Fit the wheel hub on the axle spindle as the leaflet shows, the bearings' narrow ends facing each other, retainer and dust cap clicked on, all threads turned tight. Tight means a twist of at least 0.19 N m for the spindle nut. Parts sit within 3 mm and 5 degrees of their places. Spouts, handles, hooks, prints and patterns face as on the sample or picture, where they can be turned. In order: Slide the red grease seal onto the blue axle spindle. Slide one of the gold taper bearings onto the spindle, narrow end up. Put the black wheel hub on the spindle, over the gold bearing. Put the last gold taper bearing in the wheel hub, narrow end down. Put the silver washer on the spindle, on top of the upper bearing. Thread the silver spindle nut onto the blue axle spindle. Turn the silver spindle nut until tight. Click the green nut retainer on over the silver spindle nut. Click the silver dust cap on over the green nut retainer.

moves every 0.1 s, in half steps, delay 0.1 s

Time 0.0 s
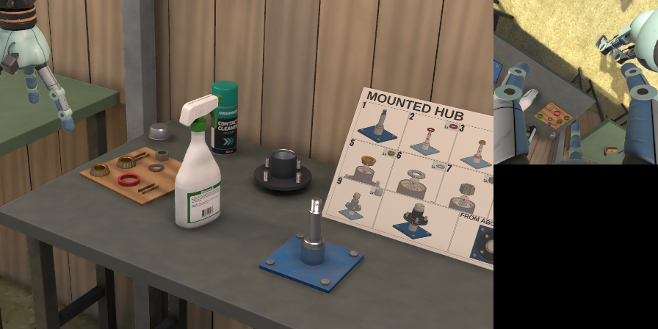C526 R412632567501600500410500543142t500418647i571541647m429541647e327552563

hold
B501499500
B503497499
B505493499
B508490498
B510486497
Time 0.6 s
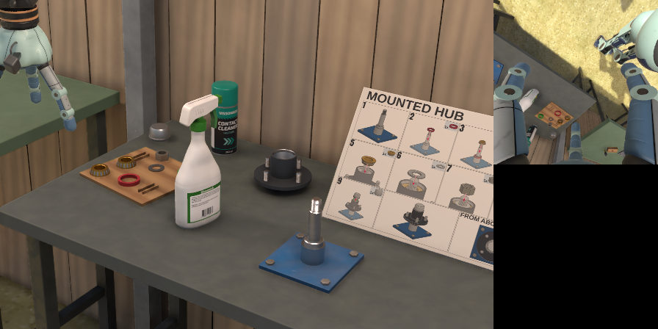C526 R415632567501600500410500543142t500418647i571541647m429541647e331552564

B513483496
B515480496
B518478496
B520475495
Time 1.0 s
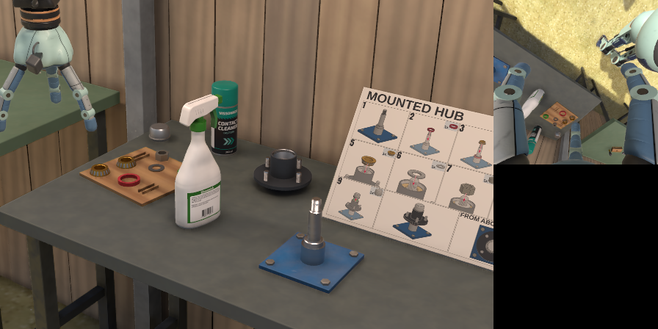C526 R425632568501600501410500544142t500418647i571541647m429541647e341552566

B521472494
B523470494
B524469494
B526466493
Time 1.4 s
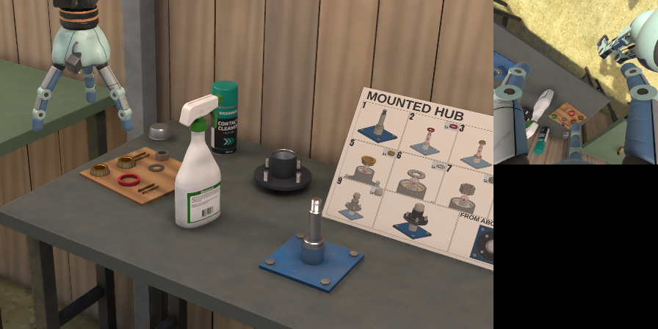C526 R438632569501600501411500546142t500418647i571541647m429541647e353552568

B527465493
B528464493
B529463492
B529462492
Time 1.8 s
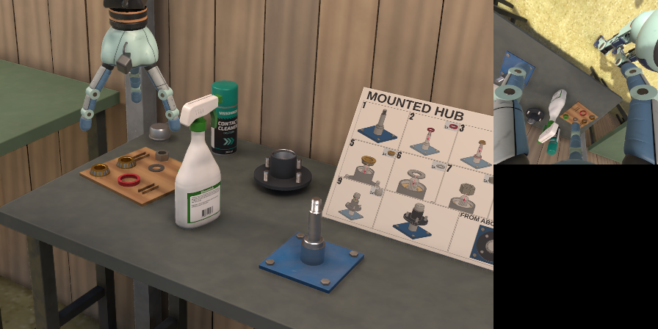C526 R460632571501600501412500548142t500418647i571541647m429541647e378552572

B529461492
B530461492
B530461492
B529462492
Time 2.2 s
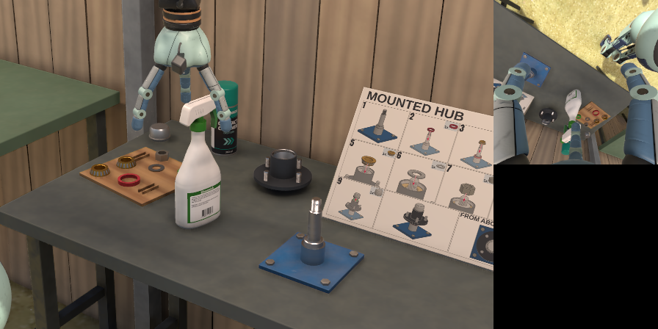C526 R479632571501600501413500550142t500418647i571541647m429541647e394552574

B528463493
B528465493
B527466493
B525467493
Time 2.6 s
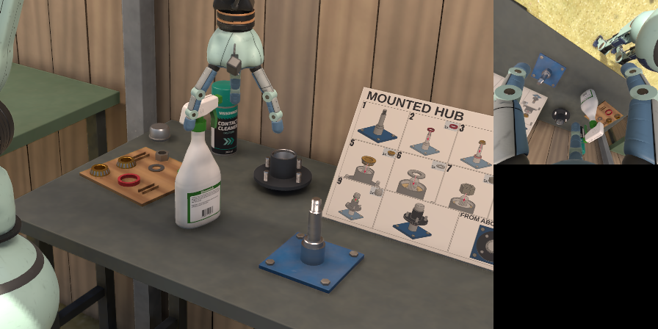C526 R502632572501600501415500552142t500418647i571541647m429541647e419552577

B523469494
B522471494
B520474495
B518477495
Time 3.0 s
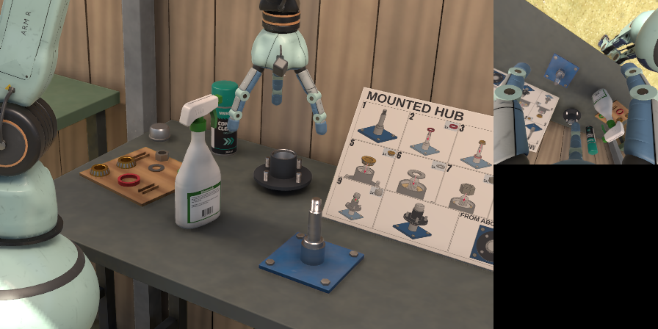C526 R517632571501600500415500553142t500418647i571541647m429541647e432552578

B516480496
B514482496
B511485497
B509489498
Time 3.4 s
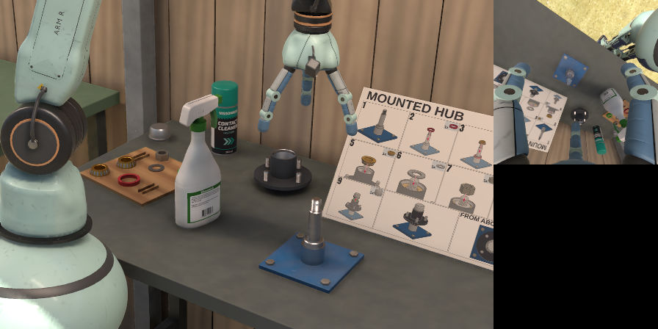C526 R529632571501600500416500555142t500418647i571541647m429541647e444552579

B506492499
B504495499
hold
hold
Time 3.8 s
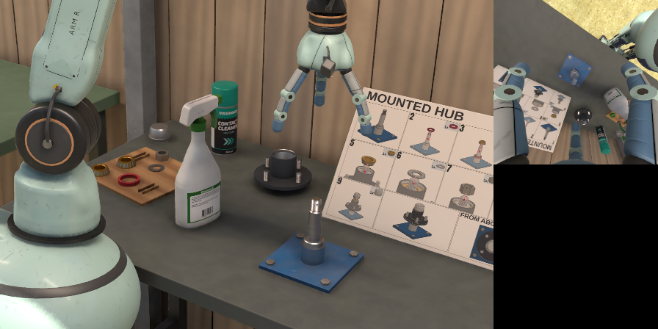C526 R534632571501600500416500555142t500418647i571541647m429541647e449552579

hold
hold
hold
R500480502t500502500i498499500m502499500
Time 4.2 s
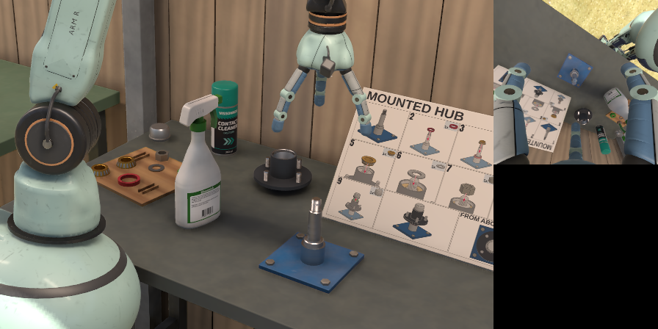C526 R533632571501600500417500555142t500418647i571541647m429541647e449552579

R492464507t500512500i490494500m510494500
R470472524i490494500m510494500
R449490547t500510499i491495499m509495499
R434502562t500507499i491495499m509495499
